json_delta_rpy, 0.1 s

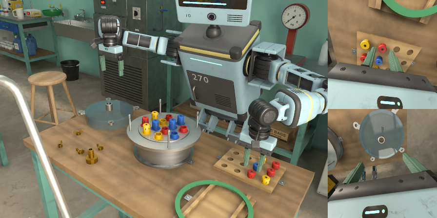R 444 -338 1096, 0 0 -100, 0 -100 0, 110. L 476 395 915, 0 -1 -100, 1 -100 1, 37. Base. Camera 1315 649 1522, -71 -55 -43, -62 79 1

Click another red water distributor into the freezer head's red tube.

{"left": {"position": {"x": 0.3, "y": -0.2, "z": -7.6}, "rotation": {"roll": 0.1, "pitch": -0.3, "yaw": -0.2}}}
